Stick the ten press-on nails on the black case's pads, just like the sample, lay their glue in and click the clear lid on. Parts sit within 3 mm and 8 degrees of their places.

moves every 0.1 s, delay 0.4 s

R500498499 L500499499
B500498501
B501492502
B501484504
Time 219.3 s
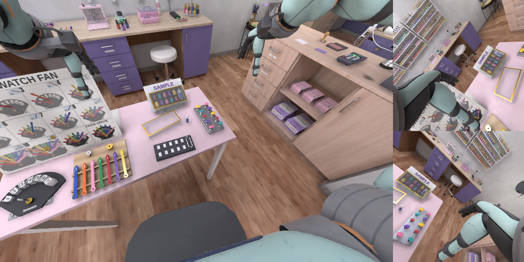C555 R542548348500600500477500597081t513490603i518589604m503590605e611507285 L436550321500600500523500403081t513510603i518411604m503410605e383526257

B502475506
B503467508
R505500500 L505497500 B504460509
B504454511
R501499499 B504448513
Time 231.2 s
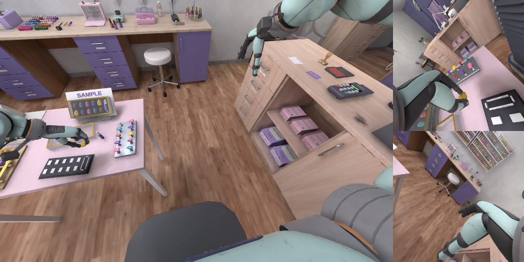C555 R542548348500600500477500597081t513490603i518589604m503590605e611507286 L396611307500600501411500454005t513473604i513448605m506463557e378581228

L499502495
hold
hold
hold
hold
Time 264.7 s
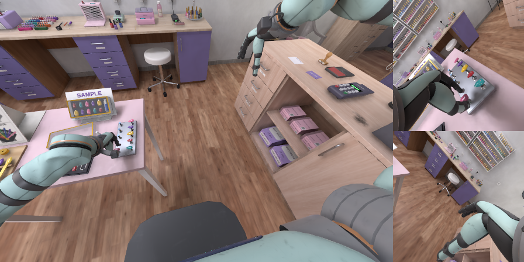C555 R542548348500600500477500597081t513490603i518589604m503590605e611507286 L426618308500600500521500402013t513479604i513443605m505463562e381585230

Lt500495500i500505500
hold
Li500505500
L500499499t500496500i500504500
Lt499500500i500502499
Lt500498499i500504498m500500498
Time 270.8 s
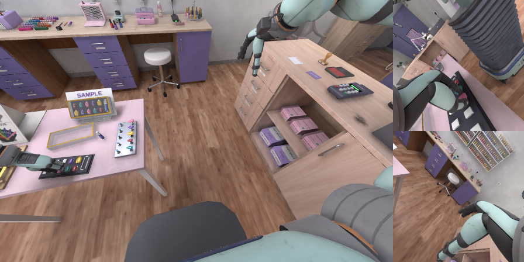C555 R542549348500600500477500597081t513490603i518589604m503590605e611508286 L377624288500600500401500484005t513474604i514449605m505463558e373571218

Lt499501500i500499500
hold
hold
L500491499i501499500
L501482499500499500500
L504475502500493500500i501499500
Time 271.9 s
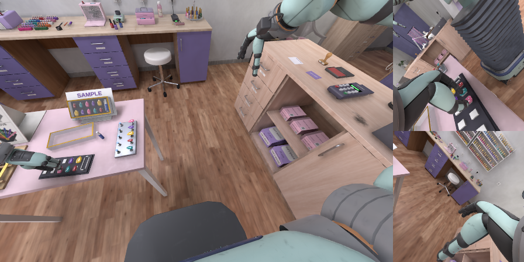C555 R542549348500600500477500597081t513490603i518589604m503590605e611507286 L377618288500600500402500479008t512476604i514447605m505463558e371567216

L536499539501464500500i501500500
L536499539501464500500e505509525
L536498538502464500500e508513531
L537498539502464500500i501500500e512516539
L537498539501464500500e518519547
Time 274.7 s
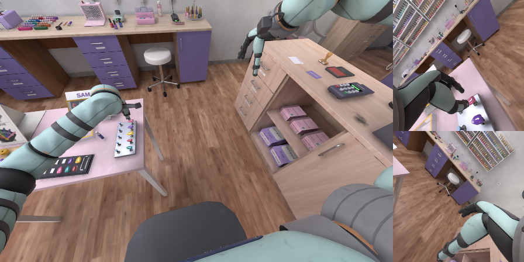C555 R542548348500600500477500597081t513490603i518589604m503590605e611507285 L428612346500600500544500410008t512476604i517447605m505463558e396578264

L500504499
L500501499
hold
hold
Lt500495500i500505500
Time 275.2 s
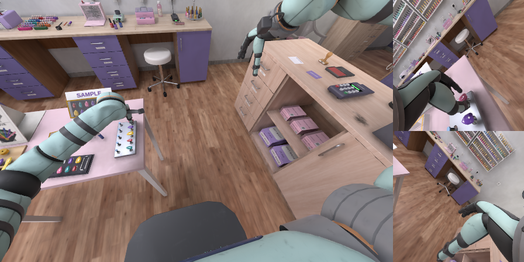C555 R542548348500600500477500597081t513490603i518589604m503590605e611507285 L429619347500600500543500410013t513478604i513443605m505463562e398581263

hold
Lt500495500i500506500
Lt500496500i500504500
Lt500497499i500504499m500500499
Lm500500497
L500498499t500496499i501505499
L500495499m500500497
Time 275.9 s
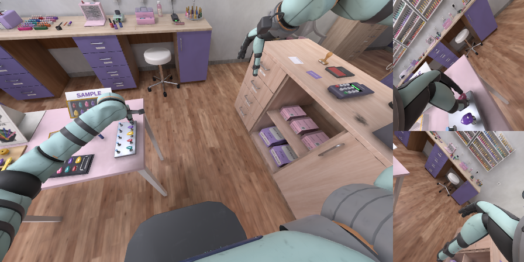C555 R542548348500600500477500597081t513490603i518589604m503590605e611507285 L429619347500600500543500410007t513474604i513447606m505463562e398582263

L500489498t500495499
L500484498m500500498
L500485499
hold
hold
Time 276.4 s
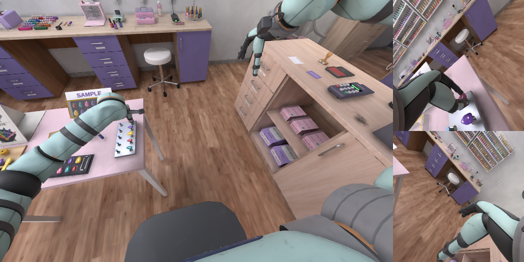C555 R542548348500600500477500597081t513490603i518589604m503590605e611507285 L429618347500600500543500410005t513473604i513450606m505463560e398581263

L499498499
hold
L495495495500504500500
L487491487500511500500
L478490479500519500500
L470492472500527499500
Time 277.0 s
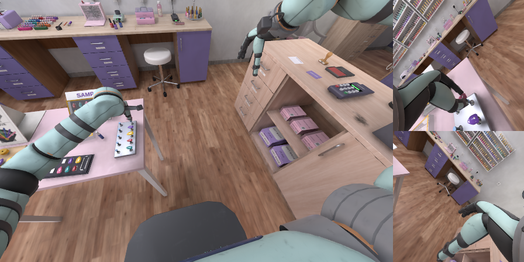C555 R542548348500600500477500597081t513490603i518589604m503590605e611507285 L429614346500600500543500410004t513473604i513450606m505463558e397580264

L466494467499533499500
L464497466499536500500
L464498466500536500500
L464498467500535499500
L464498467500535499500
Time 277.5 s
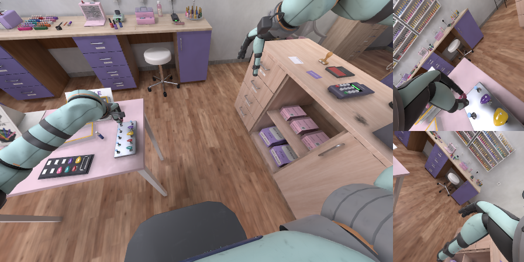C555 R542548348500600500477500597081t513490603i518589604m503590605e611507285 L420611338500600500517500401004t513473604i513450606m505463558e385576252

L464499467500535500500
L464499467500536500500
L465499467499536499500
L466501467499535499500t501496499
L466505467500535500500
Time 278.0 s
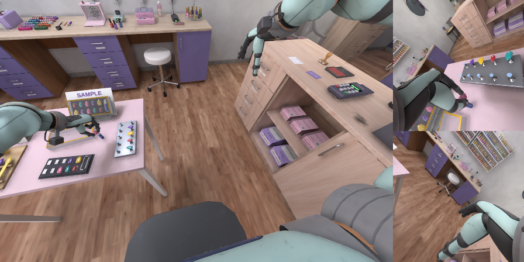C555 R542548348500600500477500597081t513490603i518589604m503590605e611507286 L401610321499600500452500412004t513473604i513450606m505463558e373567230

L471509472500531500500
L479513479499524500500
L486514486499515500500
L492511491499507501500
L496506495499502501500
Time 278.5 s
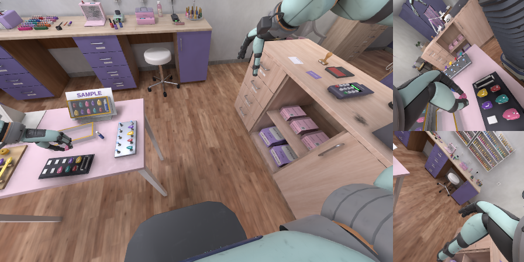C555 R542548348500600500477500597081t513490603i518589604m503590605e611507286 L382611303500600501408500460004t513473604i513450606m505463558e371564224

L499501497
hold
hold
hold
hold
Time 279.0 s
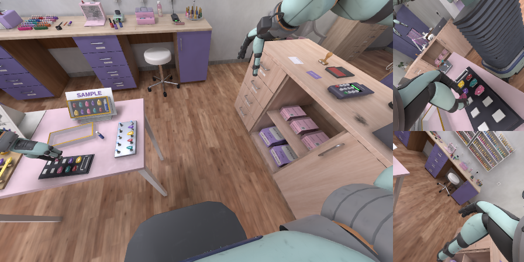C555 R542548348500600500477500597081t513490603i518589604m503590605e611507285 L375618296500600500401500484004t513473604i513450606m505463558e372567226

hold
L502498499
hold
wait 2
L501505500
L501511500
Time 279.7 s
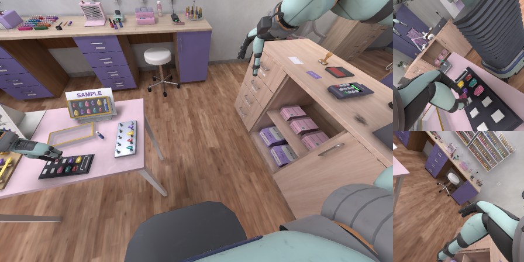C555 R542548348500600500477500597081t513490603i518589604m503590605e611507286 L375618296500600500401500484004t513473604i513450606m505463558e372567226

L501511499
L501507499500499500500
L501504499
L501502499500500500500
hold
hold
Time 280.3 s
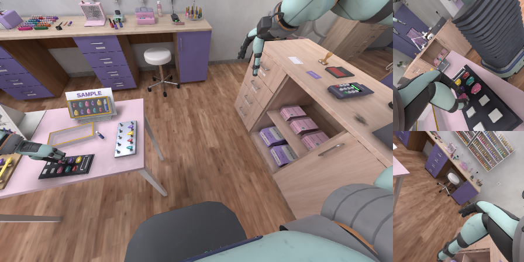C555 R542548348500600500477500597081t513490603i518589604m503590605e611507285 L375622296500600500401500484004t513473604i513450606m505463558e373569227

hold
Lt501502500i500499500
hold
hold
Lt500502500i500499500
Lt500501500
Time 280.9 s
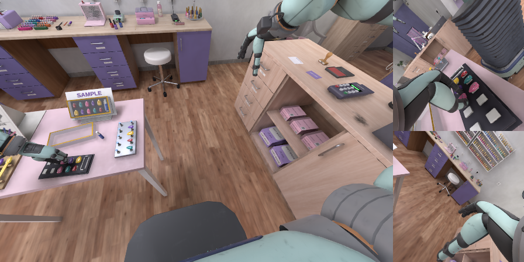C555 R542548348500600500477500597081t513490603i518589604m503590605e611507286 L375624296500600500401500483004t513473604i513450606m505463558e373570227

hold
Li501499500
hold
Li501499500
Li501499500
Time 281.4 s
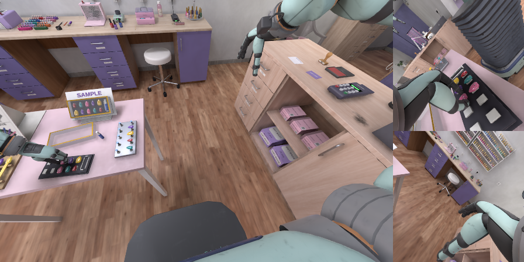C555 R542548348500600500477500597081t513490603i518589604m503590605e611507286 L375624296500600500401500483008t514476604i513449606m505463558e373570227

Li501499500
Li501499500
Li501499500
L501495499i501499500
L501487499
L502479501500497500500
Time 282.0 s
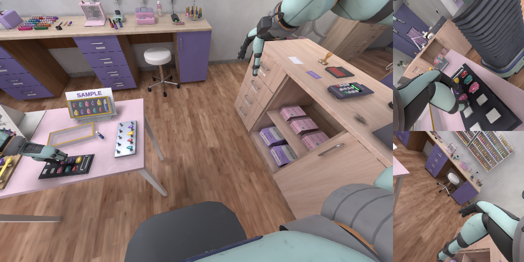C555 R542548348500600500477500597081t513490603i518589604m503590605e611507286 L375624296500600500401500483008t514476604i515447606m505463558e373570227

L506472503500490500500i501500500
L515472509500481500500
L529478519500472500500
L539487527500466500500i501500500
L543494530501464500500t499500500
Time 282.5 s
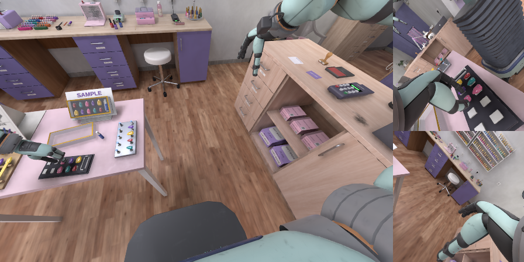C555 R542548348500600500477500597081t513490603i518589604m503590605e612507285 L375619296500600500402500482009t514476604i516446606m505463558e373567226

L545498532501463500500
L546498532501463500500e504506517
L546498531501463499500e507510525
L546498531502463499500e512514534
L546499532502463500500e519519544
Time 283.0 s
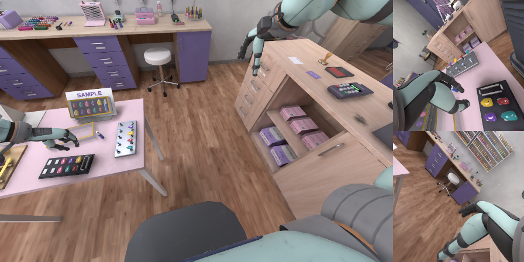C555 R542548348500600500477500597081t513490603i518589604m503590605e611507286 L391610308499600499424498435009t514476604i518446606m505463558e371563223

L546499533501464500500e527522551
L542499530501468501500
L533500523502474501500
L524502516502483501500
L516503510501493501500
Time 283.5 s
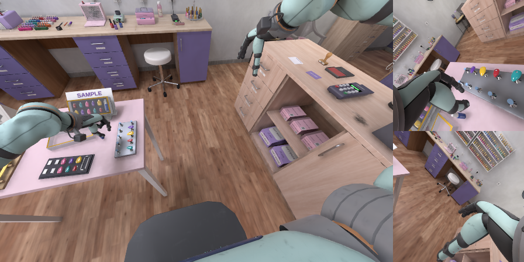C555 R542548348500600500477500597081t513490603i518589604m503590605e611507286 L415610325500600499484499401009t513476604i518446606m505463558e376569238

L510501505500498500500
L504500501
hold
hold
hold
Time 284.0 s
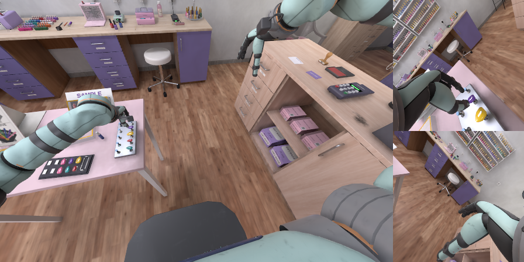C555 R542549348500600500477500597081t513490603i518589604m503590605e611507285 L431612337500600500523500403009t513476604i518446606m505463558e388576257

hold
hold
L499498499
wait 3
L499507499t500502500i495497500m500500504
L498514498501501500500
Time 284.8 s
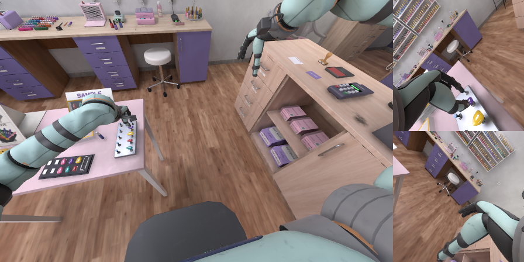C555 R542549348500600500477500597081t513490603i518589604m503590605e611508285 L432612338500600500524500403009t513476604i518446606m505463558e390576258

L499514498m500500504
L499510498
L499507499
L500504499
hold
L500499499
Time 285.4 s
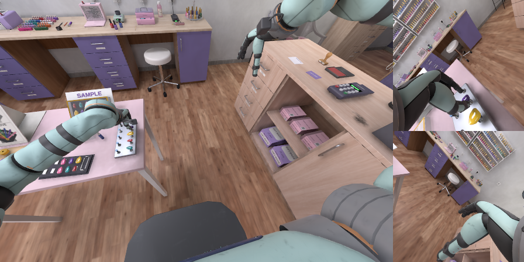C555 R542549348500600500477500597081t513490603i518589604m503590605e611507285 L431617338500600500523500403012t513478604i513444606m505463561e390579256

L500499499
hold
Lt500497500i500504500
Lt500495500i500506500
Lt500495500i500507499
Lt500496500
Lt500499499i500504499
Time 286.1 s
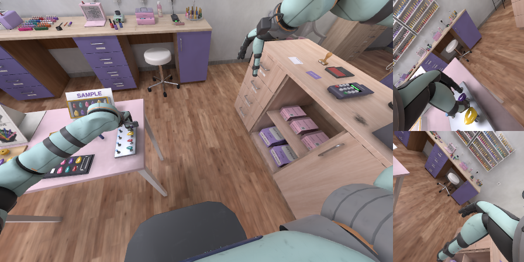C555 R542549348500600500477500597081t513490603i518589604m503590605e611508285 L431620338500600500523500403012t513478604i513443606m505463562e390580255

Lt500497499i500505499m500500498
Li501504499m500500497
L500496499t500496499
L500492499m500500497
L500486499
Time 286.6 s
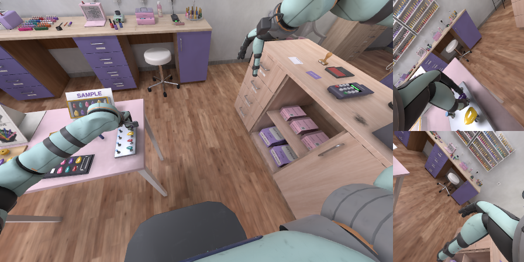C555 R542549348500600500477500597081t513490603i518589604m503590605e611508285 L431620338500600500523500403005t513474605i513450605m505463562e390580255

L499483499
L499488499
hold
hold
hold
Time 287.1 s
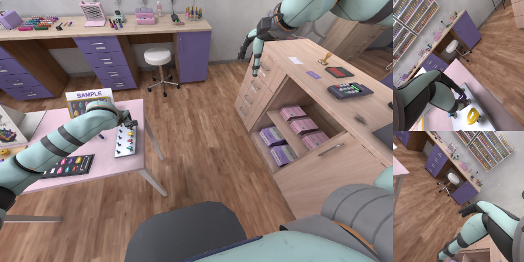C555 R542549348500600500477500597081t513490603i518589604m503590605e611507285 L431617338500600500523500403004t513474604i514451605m505463558e390579256

L491493491500507500500
L481487483500514500500
L470489474500521500500
L463493468499527500500
L460496466499530500500
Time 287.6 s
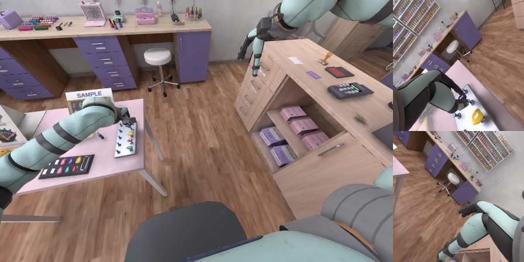C555 R542549348500600500477500597081t513490603i518589604m503590605e611507285 L431614337500600500521500402004t513474604i514451605m505463558e389577256

L460498467500531499500
L460499467500531499500
L460498467499531500500
L460498467499532500500e494490475
L460499467500532500500e497497481
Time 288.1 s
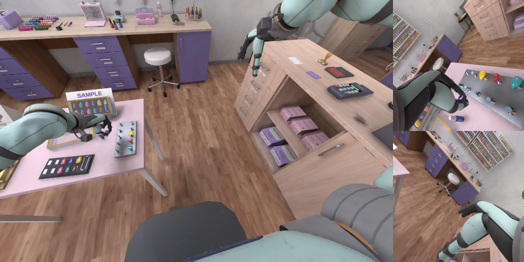C555 R542549348500600500477500597081t513490603i518589604m503590605e611508286 L413610322499600500475500403004t513474604i514451605m505463558e375567236

L460499467500531499500t502496499e499500487
L460499466499531500500
L461503466499531500500
L463507468499530500500
L472512475499525500500
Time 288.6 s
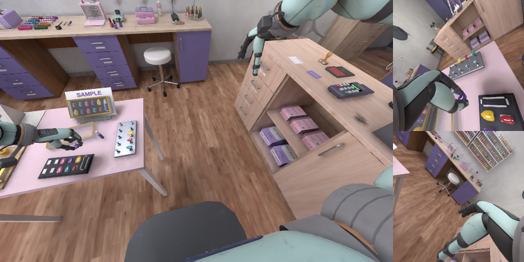C555 R542548348500600500477500597081t513490603i518589604m503590605e611507285 L391610304500600501426500433004t513474604i514451605m505463558e370558219

L481515482499518500500
L488513488499509501500
L493509492499503501500
hold
L500500498t499497499
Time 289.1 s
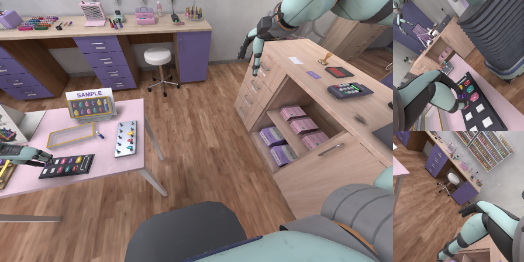C555 R542548348500600500477500597081t513490603i518589604m503590605e611507286 L373614289501600501402501479004t514473604i514451605m505463558e370560218

hold
hold
hold
hold
L502498499
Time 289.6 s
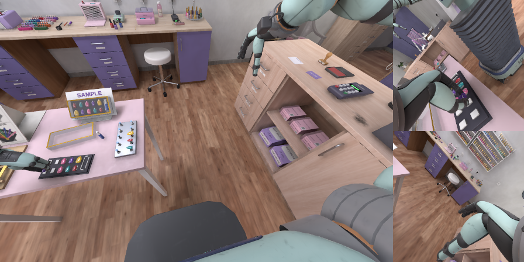C555 R542548348500600500477500597081t513490603i518589604m503590605e611507286 L370618287500600500401500484004t514473604i514451605m505463558e370562219

hold
hold
hold
L501506500
L500512500501499500500
L500511500501498500500
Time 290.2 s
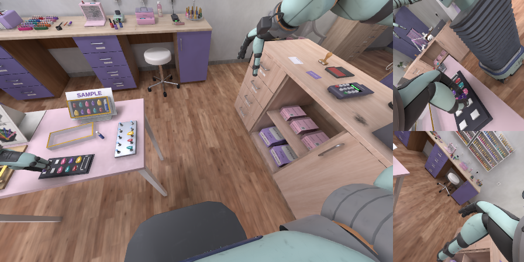C555 R542548348500600500477500597081t513490603i518589604m503590605e611507286 L370618287500600500401500484004t513474604i514451605m505463558e370562218

L500507499
L501504499
L501502499
L501500499
hold
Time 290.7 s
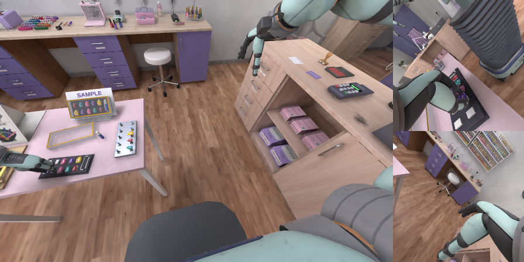C555 R542548348500600500477500597081t513490603i518589604m503590605e611507286 L370622287500600500402500482004t513474604i514451605m505463558e371564219

hold
Lt500502500i500499500
hold
Lt500502500i499499500
Li499499500
Lt500499500m500500499
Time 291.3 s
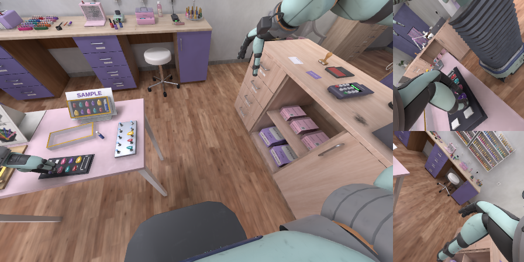C555 R542548348500600500477500597081t513490603i518589604m503590605e611507286 L370624287500600501402500482004t513474604i514451605m505463558e371566219

Lt500499500i500499500
hold
Li500499500
Lt500501500
Li501499500
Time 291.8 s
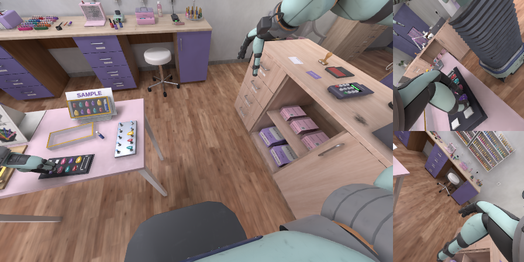C555 R542548348500600500477500597081t513490603i518589604m503590605e611507286 L370624287500600501402500482007t513475604i513450605m505463557e371566219

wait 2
L501491499
L502482499500499501500i501499500
L505476501500494500500
L510473503500488500500
L523475507500482500500
L536481511500476500500i501500500
L543489513500473499500
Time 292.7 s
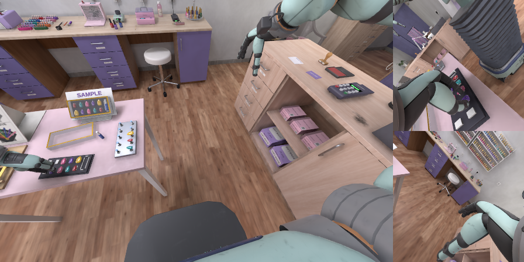C555 R542548348500600500477500597081t513490603i518589604m503590605e612507286 L370620287500600500402500481008t513476604i514448605m505463557e371563218

L546495515501473499500
L547498516501472500500
L547499516500472500500i501500500
L547499516501473499500
L547498515501473499500
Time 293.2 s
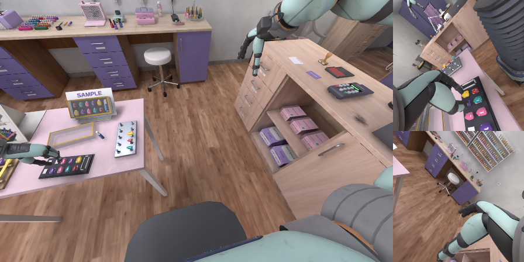C555 R542548348500600500477500597081t513490603i518589604m503590605e611507286 L384610292499600499415499447008t513476604i516448605m505463557e369555211

L548498515501473499500
L548498516501472499500i501500500
L547499517501472499500
L545499516501473500500
L537500513501478500500
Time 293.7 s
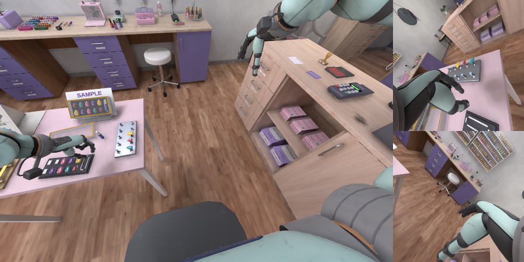C555 R542548348500600500477500597081t513490603i518589604m503590605e611507286 L409610301499600498452498412008t513476604i517448605m505463557e369553215

L528502509501485500500
L519502505501492500500
L512501502
L506501500
hold
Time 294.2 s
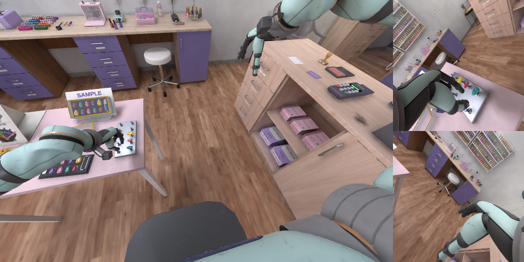C555 R542548348500600500477500597081t513490603i518589604m503590605e611507285 L433611309500600499498499400008t513476604i518448605m505463557e376571237

hold
hold
hold
L499498499
L498499499
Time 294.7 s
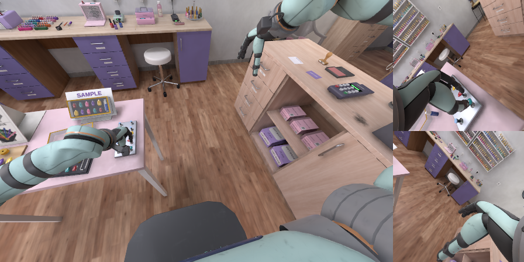C555 R542548348500600500477500597081t513490603i518589604m503590605e611507285 L439612311500600500505500400008t513476604i518448605m505463557e380575243

hold
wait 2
L499506498t500502500i496496500m500500505
L498513498
L498513498500501500500
L499510499i498499500m500500502
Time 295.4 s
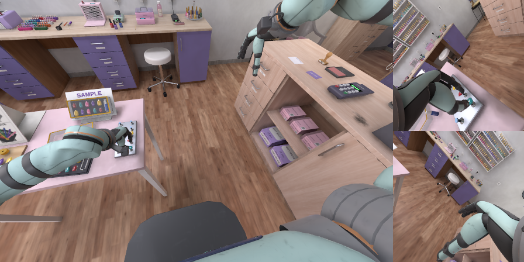C555 R542548348500600500477500597081t513490603i518589604m503590605e611507286 L438612311500600500505500400008t513476604i518448605m505463557e380575243

L500507499
L500504499
L500501499
hold
hold
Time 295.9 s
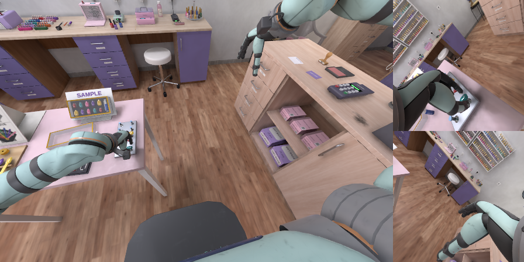C555 R542548348500600500477500597081t513490603i518589604m503590605e611507286 L438618311500600500504500400012t513478604i514444605m505463562e381578241

Lt500496500i500504500
hold
Li500504500
Lt500497500i500504500
Li500504500
Lt500497500
Lt500499500
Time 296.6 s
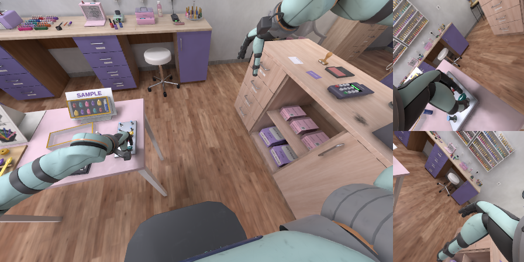C555 R542548348500600500477500597081t513490603i518589604m503590605e611507285 L438619311500600500504500400008t513475604i513446605m505463562e381579240

Lt500498500i500503499m500500498
L500497499t500497499i501505498m500500497
L500495499i501505499
L500490499t500496499m500500497
L500484499i500503499
L500485499m500500498
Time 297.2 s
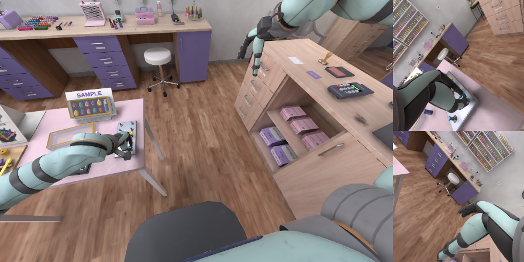C555 R542548348500600500477500597081t513490603i518589604m503590605e611507285 L438619311500600500504500400004t513473604i513450605m505463561e381579240

L500492499
hold
hold
L488493496500507499500
L474489493500514499500
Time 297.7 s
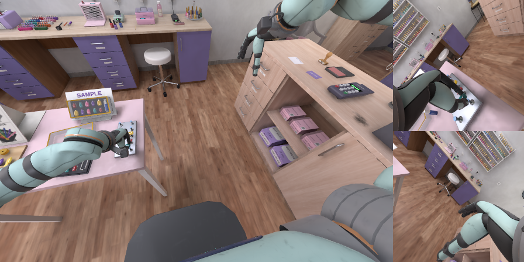C555 R542548348500600500477500597081t513490603i518589604m503590605e611507285 L438614311500600500504500400003t513473604i513451605m505463558e380576241

L461490489500522500500
L452493487499528500500e480463458
L448496487500532500500
L448498488500533500500
L447498490501532500500
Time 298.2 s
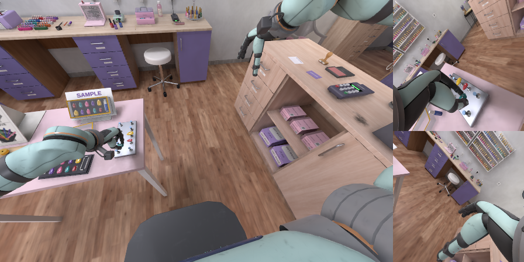C555 R542548348500600500477500597081t513490603i518589604m503590605e611507285 L430611309500600500490500401003t513472604i513451605m505463558e375571235

L448498489501532500500
L449498488500533500500
L450499487500534500500
L451502487500533500500
L454506488500532500500
